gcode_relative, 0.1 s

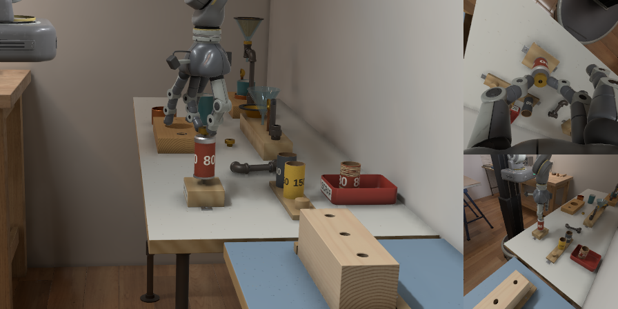R 465 -262 995, 0 0 -100, -40 92 0, 24, tips 0 -25 175, 30 94 176, 0 22 178, -30 94 176. Camera 56 -1859 1330, 28 93 -24, 96 -28 3

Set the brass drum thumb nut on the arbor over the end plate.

G91 G1 X0.6 Y-0.2 Z-0.5 A0.0 B0.0 C1.0 S9.2
M100 (thumb) 0.0 -4.4 1.2
M100 (middle) 0.0 5.9 2.1
